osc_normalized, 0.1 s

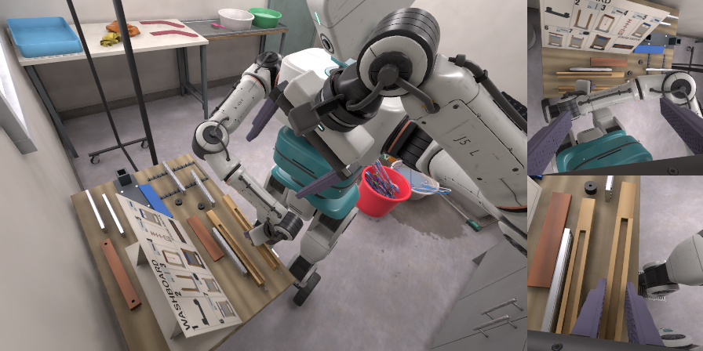R 274 -49 63, -11 -51 -85, -98 22 -1, 25. L 375 51 530, -9 -43 -90, 5 -90 42, 128. Base. Camera 672 221 832, -59 -39 -71, -65 75 13

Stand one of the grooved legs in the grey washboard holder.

[0.009, -0.024, 0.015, -0.009, -0.022, -0.028, 1.00, 0.000, 0.000, 0.000, 0.000, 0.000, 0.000, -1.00, 0.000, 0.000, 0.000]
